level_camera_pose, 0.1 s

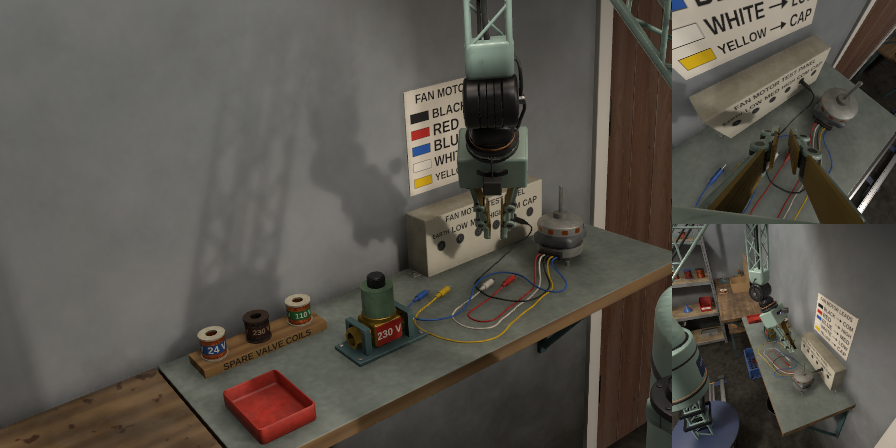R 259 576 1358, 11 86 50, 97 1 -22, 19. Base. Camera 697, -4 37 93, 100 10 0
R565644590511586550597501478019 B500500500

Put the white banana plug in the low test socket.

R561648585521586546591500459019
